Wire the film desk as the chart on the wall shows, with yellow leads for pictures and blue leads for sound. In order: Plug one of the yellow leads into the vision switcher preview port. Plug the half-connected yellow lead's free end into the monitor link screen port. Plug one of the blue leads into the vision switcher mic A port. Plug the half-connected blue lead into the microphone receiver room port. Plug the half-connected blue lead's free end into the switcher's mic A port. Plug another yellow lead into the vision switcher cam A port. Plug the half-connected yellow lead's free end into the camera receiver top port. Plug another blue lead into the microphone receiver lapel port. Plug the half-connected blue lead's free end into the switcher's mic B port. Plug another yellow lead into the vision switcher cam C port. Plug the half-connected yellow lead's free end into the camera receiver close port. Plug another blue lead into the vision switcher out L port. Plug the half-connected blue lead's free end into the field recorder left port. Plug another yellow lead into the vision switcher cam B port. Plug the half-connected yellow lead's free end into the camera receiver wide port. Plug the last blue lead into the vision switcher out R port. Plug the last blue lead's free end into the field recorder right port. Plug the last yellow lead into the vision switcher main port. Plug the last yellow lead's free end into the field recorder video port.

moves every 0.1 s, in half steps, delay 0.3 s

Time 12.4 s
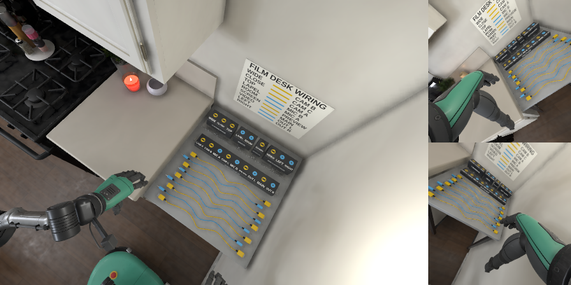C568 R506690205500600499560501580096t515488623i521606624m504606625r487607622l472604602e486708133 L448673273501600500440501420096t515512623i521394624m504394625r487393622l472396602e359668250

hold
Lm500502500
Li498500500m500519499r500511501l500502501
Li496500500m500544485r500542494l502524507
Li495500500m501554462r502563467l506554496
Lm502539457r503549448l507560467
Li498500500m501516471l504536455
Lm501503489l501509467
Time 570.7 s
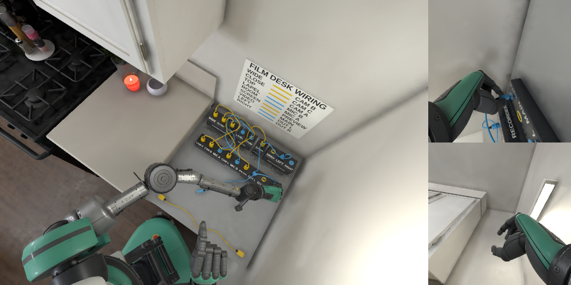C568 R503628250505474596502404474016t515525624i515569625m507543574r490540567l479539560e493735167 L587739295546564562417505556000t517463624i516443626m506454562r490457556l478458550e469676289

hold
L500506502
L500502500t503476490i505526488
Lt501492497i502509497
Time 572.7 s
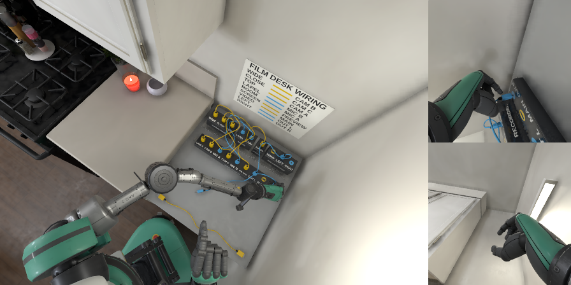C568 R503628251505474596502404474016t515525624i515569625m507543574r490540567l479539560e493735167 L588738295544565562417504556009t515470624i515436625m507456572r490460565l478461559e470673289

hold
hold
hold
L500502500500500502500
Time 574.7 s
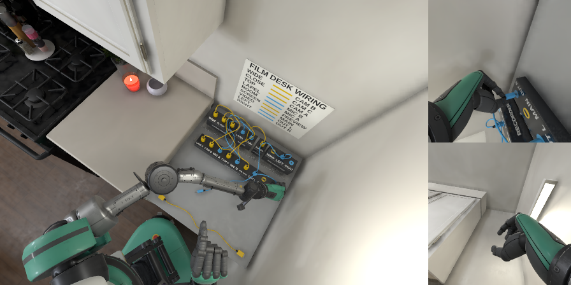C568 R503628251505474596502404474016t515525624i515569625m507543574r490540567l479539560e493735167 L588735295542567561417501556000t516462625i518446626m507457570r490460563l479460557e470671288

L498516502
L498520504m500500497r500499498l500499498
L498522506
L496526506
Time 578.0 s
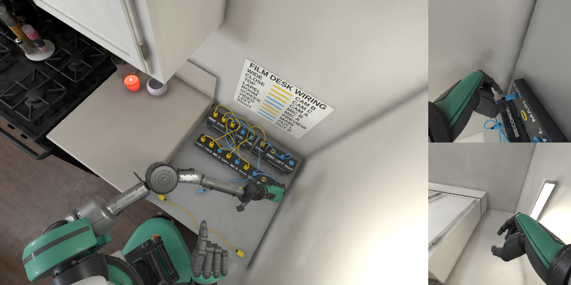C568 R503628251505474596502404474016t515525624i515569625m507543574r490540567l479539560e493735167 L587736293542567561417501556010t515471624i515435625m506457573r490459565l479461559e470672288

L487478483e496474506
L495486492e498482502
hold
L500500498500500502500
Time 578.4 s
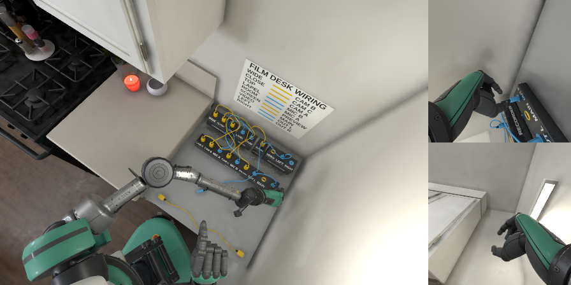C568 R503628251505474596502404474016t515525624i515569625m507543574r490540567l479539560e493735167 L583731288542567561417501556010t515471624i515435625m506457574r490460566l479461560e467669292

L500500500
hold
hold
L494490501494492499500
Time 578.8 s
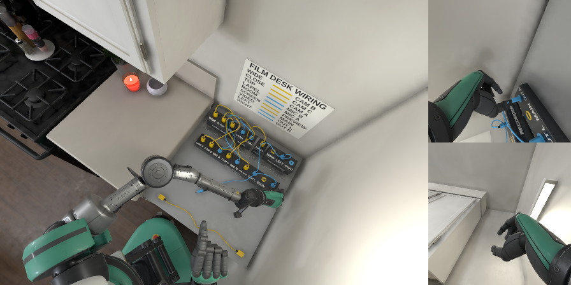C568 R503628251505474596502404474016t515525624i515569625m507543574r490540567l479539560e493735167 L583730288542567561417500556010t515471624i515435625m506457574r490460566l479461560e467666292

L488480505488484501500
L477470510480476500500
L467464513476472500500
L458460519476470500500
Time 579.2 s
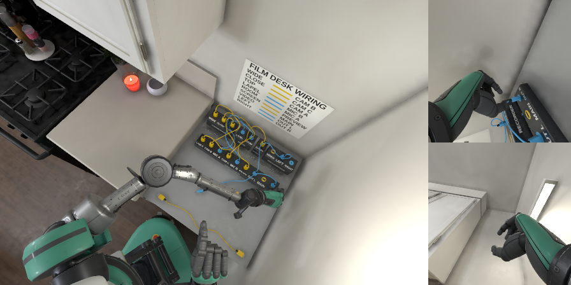C568 R503628251505474596502404474016t515525624i515569625m507543574r490540567l479539560e493735167 L582729288539569561415502553010t515471624i515435625m506457574r490460566l479461560e467666292

L452460520476470502500
L448464522476470502500
L446468524474470502500
L444474523474468502500e457482529
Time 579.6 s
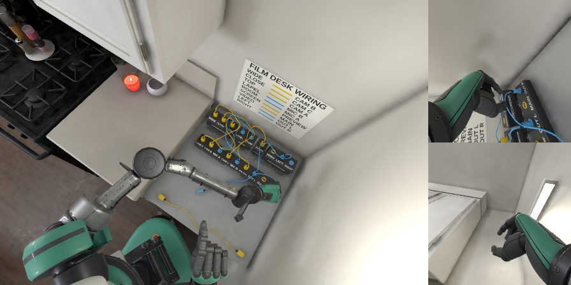C568 R503628251505474596502404474016t515525624i515569625m507543574r490540567l479539560e493735167 L574721291528578555406509534010t515470624i515435625m506457574r490460566l479461560e462663297

L444478523476468502500e460482525
L442482525476470502500
L440484525476470502500
L440488525474470502500
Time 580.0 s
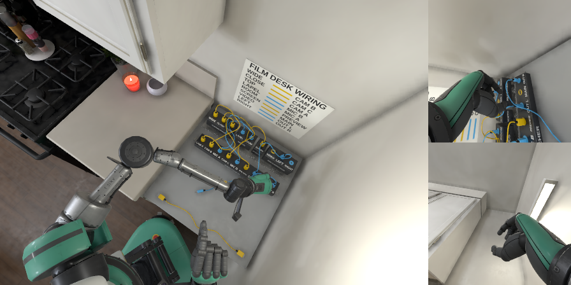C568 R503628251505474596502404474016t515525624i515569625m507543574r490540567l479539560e493735167 L562716295516588544401513510010t515470624i515435625m506457574r490460566l479461560e453659304

L440490525474470502500
L440494527476470502500
L440496527476470502500
L440500525476468504500e450498516
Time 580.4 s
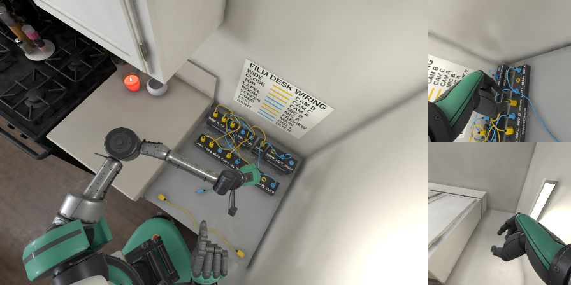C568 R503628251505474596502404474016t515525624i515569625m507543574r490540567l479539560e493735167 L549713300508595530402512486009t515470624i515435625m506457574r490460566l479461560e442658309

L442502525476470504500e455496512
L452504522476472502500
L460506517478474502500
L471504512486482501500
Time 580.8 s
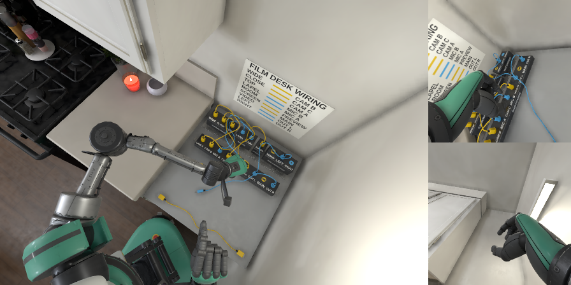C568 R503628251505474596502404474016t515525624i515569625m507543574r490540567l479539560e493735167 L536712305502599513408507463009t515470624i515435625m506457574r490460566l479461560e431659314

L481502508494492501500
hold
hold
hold
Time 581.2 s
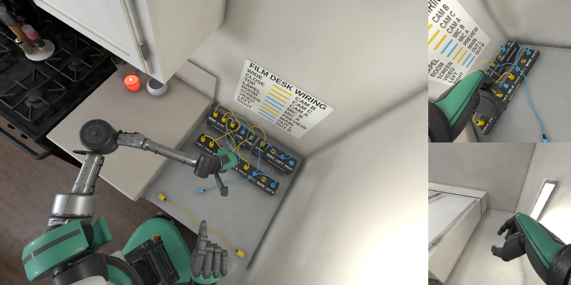C568 R503628251505474596502404474016t515525624i515569625m507543574r490540567l479539560e493735167 L528713307501600501414501449009t515470624i515435625m506457574r490460566l479461560e424659315

B500501503
B499504511
B499508522
B498513534
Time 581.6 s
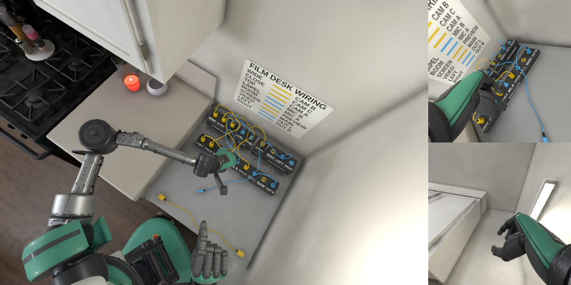C568 R503628251505474596502404474016t515525624i515569625m507543574r490540567l479539560e493735167 L527714308500600500415500448009t515470624i515435625m506457574r490460566l479461560e423660315

B497517545
L496500504 B495520555
B495523564
B494525571
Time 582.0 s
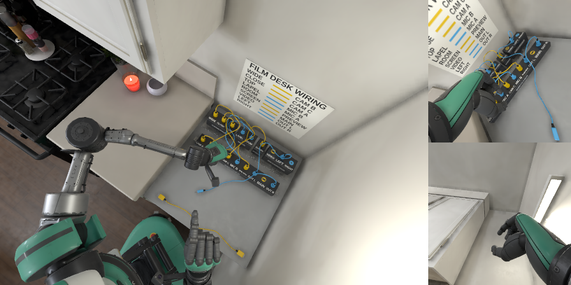C568 R496628258498474596504404474016t515525624i515569625m507543574r490540567l479539560e492735173 L516714317500600500419500442009t515470624i515435625m506457574r490460566l479461560e414659317

B494527575
B493528578
B494529580
B493528580
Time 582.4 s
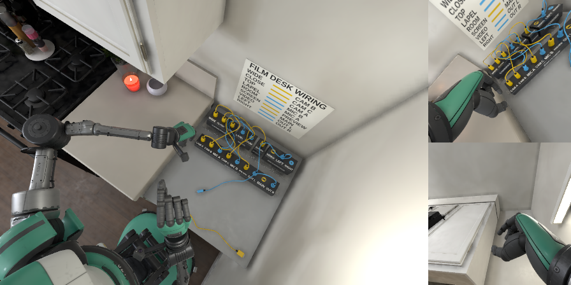C568 R474628277480474594509404475016t515525624i515569625m507543574r490540567l479539560e488735190 L483714338500600500432500427009t515470624i515435625m506457574r490460566l479461560e384659318

B494527577
B494526573
B495524566
B495521558
